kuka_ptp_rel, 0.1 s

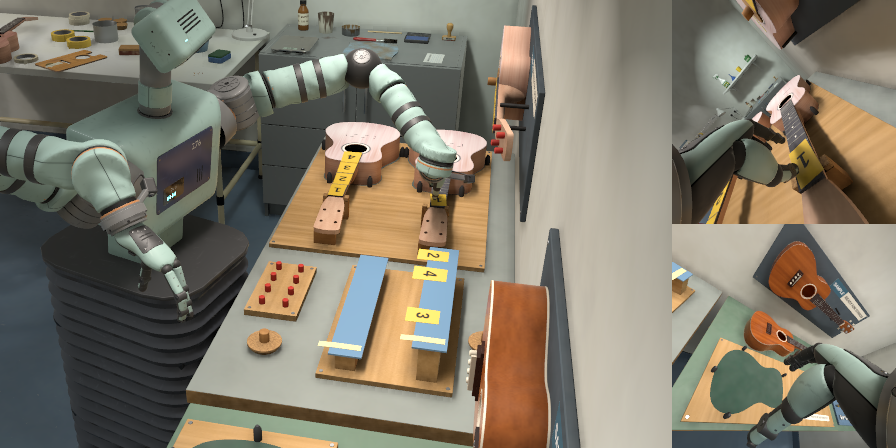R joints 54 136 -39 124 123 -61 54, 382 -434 287, 0 0 -100, 97 -25 0, 81, tips 13 -10 103, 18 89 104, 3 90 105. L joints 103 64 -115 85 -142 129 -76, 498 431 94, -7 21 -97, 39 -89 -22, 15, tips 13 -33 104, 17 -85 106, 6 -37 59. Torso joints 238. Base. Camera 1005 -1164 934, -38 79 -49, 90 44 2

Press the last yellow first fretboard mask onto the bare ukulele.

R: PTP_REL {A1 -0.04, A2 -0.08, A3 -0.04, A4 -0.07, A5 -0.05, A6 0.02, A7 -0.03}
L: PTP_REL {A1 -0.44, A2 1.27, A3 -0.21, A4 0.56, A5 -0.23, A6 -1.00, A7 0.21}
L: GRIP(15.0)
